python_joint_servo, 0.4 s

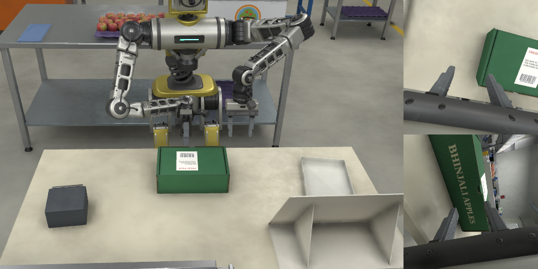R joints 35 17 -108 113 -47 -110 9, 339 -30 67, 98 -7 -21, 21 -1 98, 50. L joints 117 35 -125 107 95 -60 63, 467 150 181, 21 -2 -98, -7 -100 0, 60. Torso joints 417. Base. Camera 1730 -169 1062, -81 12 -57, 12 99 3
right.servo_j([0.613, 0.298, -1.882, 1.967, -0.822, -1.919, 0.151])
right.gripper.move(0.050)
left.servo_j([2.042, 0.607, -2.188, 1.868, 1.663, -1.054, 1.101])
left.gripper.move(0.060)
torso.move(0.417)
base.move(0.000, 0.000, 0.000)

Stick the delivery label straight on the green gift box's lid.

finish()
